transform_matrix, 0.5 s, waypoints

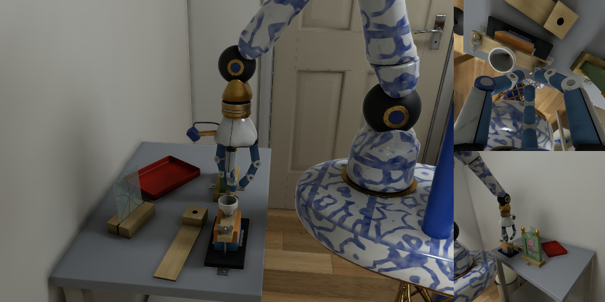R 340 160 127, -4 11 -99, 16 -98 -12, 18, tips 0 -17 147, 15 9 147, -15 9 147. Base. Camera 29 888 608, 37 -81 -46, -91 -41 0
matrix: 0.986 0.163 -0.035 0.340 0.166 -0.980 0.111 0.160 -0.017 -0.116 -0.993 0.127; gripper: 0.018; thumb: 0.000 -0.017 0.147; index: 0.015 0.009 0.147; middle: -0.015 0.009 0.147
base: 0.000 0.000 0.000

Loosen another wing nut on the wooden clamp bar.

matrix: 0.951 -0.308 -0.041 0.343 -0.300 -0.944 0.134 0.148 -0.080 -0.116 -0.990 0.113; gripper: 0.017; index: 0.015 0.008 0.147
